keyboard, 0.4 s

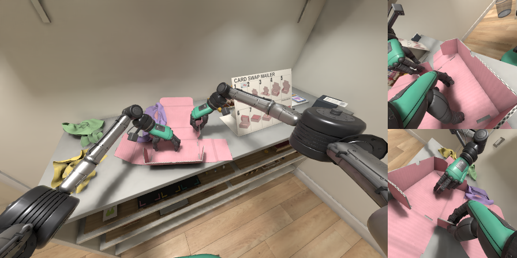R 30 425 493, 0 100 7, -100 0 -4, 0, tips 15 40 124, 23 52 125, 6 53 125, -10 40 59, -21 39 53. L -121 470 397, -3 100 2, -99 -3 -10, 73, tips 15 -3 124, 23 -91 125, 6 -91 125, -10 -40 66, -21 -39 59. Base. Head -6 33. Camera 488, 1 66 75, 100 -1 0

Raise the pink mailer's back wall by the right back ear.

R> f1 s28 i9 ring -1 1 0 little 0 1 -1 L> z2 index 1 0 0
